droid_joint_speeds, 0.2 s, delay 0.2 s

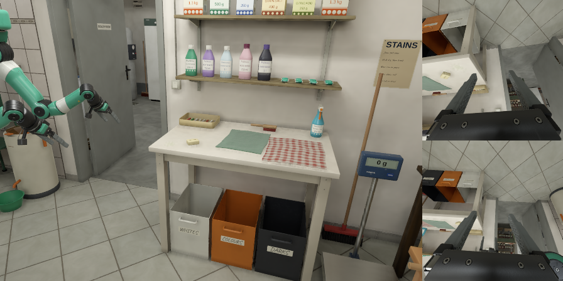R joints -25 25 95 -145 97 129, 347 116 196, 2 63 -77, -100 4 0, 74. L joints 21 24 96 144 101 -126, 355 484 196, 2 62 -78, -100 4 0, 74. Torso joints 493. Base. Camera 1320 -752 666, -27 89 -37, 95 30 2

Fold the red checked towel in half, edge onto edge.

[0.00, 0.00, -0.01, 0.00, -0.01, -0.01, 0.07, 0.00, 0.00, -0.01, 0.00, -0.01, 0.01, 0.07, -0.090, 0.000, 0.000, 0.00]
